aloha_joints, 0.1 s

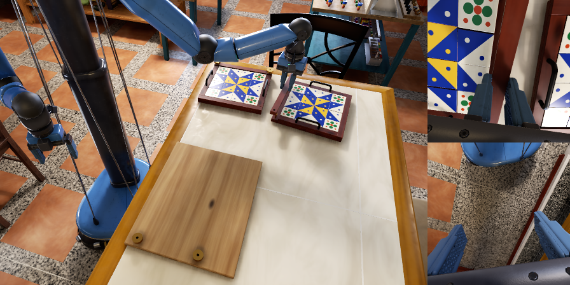R joints -32 -10 125 0 -115 32, 312 -68 1022, 0 0 -100, 0 100 0, 94. L joints 78 39 70 0 -110 64, 195 771 1096, 0 -1 -100, -62 -79 0, 21. Torso joints 845. Base. Camera 1035 302 1793, -65 14 -74, 21 98 1
[1.370, 0.678, 1.230, 0.006, -1.914, 1.110, 0.22, -0.566, -0.182, 2.188, 0.000, -2.005, 0.566, 1.00, 0.845, 0.000, 0.000, 0.000]

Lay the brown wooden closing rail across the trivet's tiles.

[1.394, 0.703, 1.168, -0.004, -1.870, 1.108, 0.13, -0.564, -0.181, 2.186, 0.000, -2.005, 0.564, 1.00, 0.845, 0.000, 0.000, 0.000]
